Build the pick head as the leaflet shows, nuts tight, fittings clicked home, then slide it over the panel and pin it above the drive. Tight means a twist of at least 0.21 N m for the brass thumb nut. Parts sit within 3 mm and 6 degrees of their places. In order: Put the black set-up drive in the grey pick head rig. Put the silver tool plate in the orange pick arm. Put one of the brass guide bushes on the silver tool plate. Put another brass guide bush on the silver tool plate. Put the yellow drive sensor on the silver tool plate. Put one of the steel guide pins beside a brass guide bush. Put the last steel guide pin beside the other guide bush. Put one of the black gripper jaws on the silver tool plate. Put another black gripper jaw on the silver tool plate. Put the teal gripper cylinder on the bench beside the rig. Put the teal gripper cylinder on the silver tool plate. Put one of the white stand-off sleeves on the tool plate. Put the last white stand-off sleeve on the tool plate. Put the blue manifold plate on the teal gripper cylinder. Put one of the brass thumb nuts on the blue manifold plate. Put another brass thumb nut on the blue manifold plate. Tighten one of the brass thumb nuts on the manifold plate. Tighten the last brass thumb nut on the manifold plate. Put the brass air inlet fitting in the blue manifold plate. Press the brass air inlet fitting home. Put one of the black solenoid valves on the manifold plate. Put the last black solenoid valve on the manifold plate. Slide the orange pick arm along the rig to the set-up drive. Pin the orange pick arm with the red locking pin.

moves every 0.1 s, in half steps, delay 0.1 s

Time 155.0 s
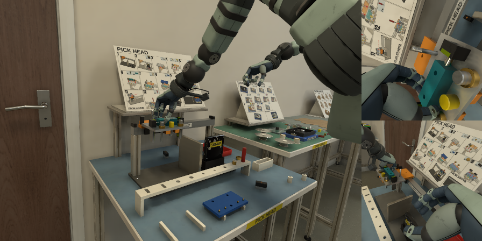C512 R573504460477582448409500541030t512518605i520561605m505561605r492534555e661437436 L487541427472594480558500419030t512482604i520439605m506439605r491465549e539441376

R516520491510472501500 L496460486503500494500r500500501
R526546485512460500500 L489466469512500481500r500500502
R535566480514450501500 L476474442523502468500r500501503
R539578475517446502500 L463480417531500459500r500501504
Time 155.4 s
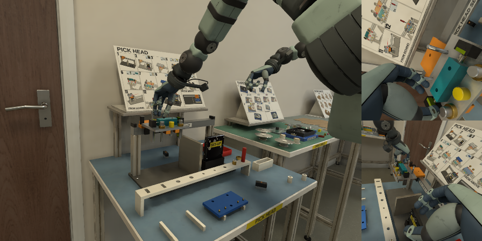C512 R579512458491586450401497513030t512518605i520561605m505561605r492534555e658440440 L485534422483598488558500419030t512482604i520439605m506439605r491466552e532434365

R540584470520444502500 L458480400535500452500
R542582469517444502500 L457480395535500449500r500500502
R543580470517444502500 L457478398535502452500
R545578474517444502500 L456478401535502452500
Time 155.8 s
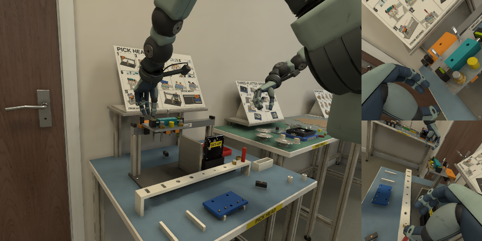C512 R588530453507592461404496473030t512518605i520561605m505561605r492534555e649444444 L477529402517598512558500419030t512482604i520439605m506439605r491466555e511434332

R543578475517444502500 L457480407532502456500
R542576478516444504500 L462484418526500462500
R543574479514444508500 L470488437518500471500
R544574481512444512500 L480492458512500481500
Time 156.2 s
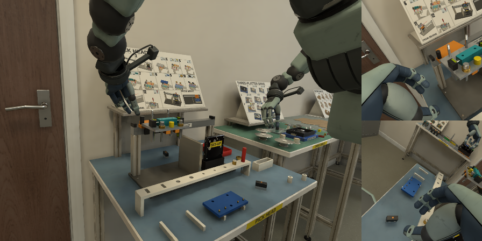C512 R596544449517595475420499441030t512518605i520561605m505561605r492534555e640446446 L470526387541586529558500419030t512482604i520439605m506439605r491466555e504442312

R547576484509444516500 L491494477507500489500e491518484
R548578486507444517500 Le496506500
R550580490507444517500 L503498498
R550584490509444516500
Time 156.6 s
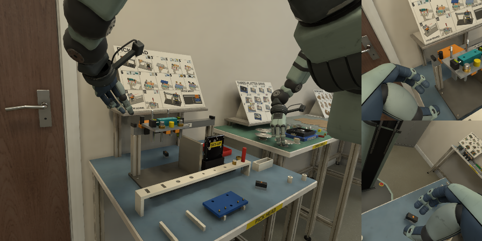C512 R606563446513598488454495411030t512518605i520561605m505561605r492534555e625457449 L468525383547582533558499419030t512482604i520439605m506439605r491466555e502447306

R549588492509446516500
R548590495508446514500
R543584498508448514500
R535572500505456513500
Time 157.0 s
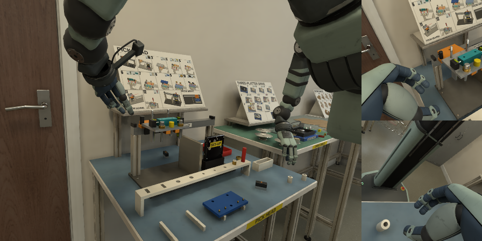C512 R615582445506600497492497400030t512518605i520561605m505561605r492534555e614471450 L468525383547582533558499419030t512482604i520439605m506439605r491466555e502446306

R523554500505466509500
R514534501504478507500
R507516500502488503500
R503506498501494502500
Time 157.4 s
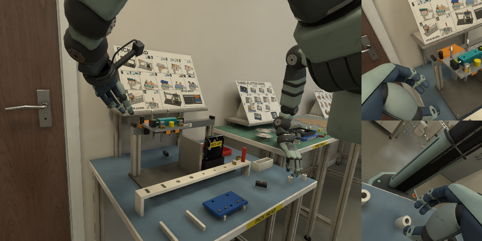C512 R618590446501600499509499400030t512518605i520561605m505561605r492534555e610478450 L468525383547582533558499419030t512482604i520439605m506439605r491466555e502446306

hold
hold
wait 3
R504500502 L505496501
L507496500
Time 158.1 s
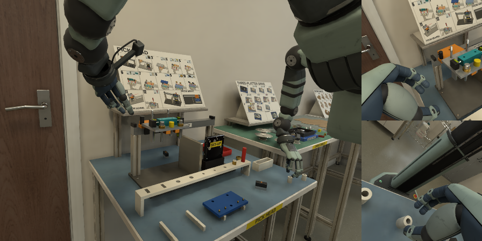C512 R618590446500600500511500401030t512518605i520561605m505561605r492534555e610479450 L468525383547582533558499419030t512482604i520439605m506439605r491466555e502446306

hold
L504498500
hold
hold
R503508501
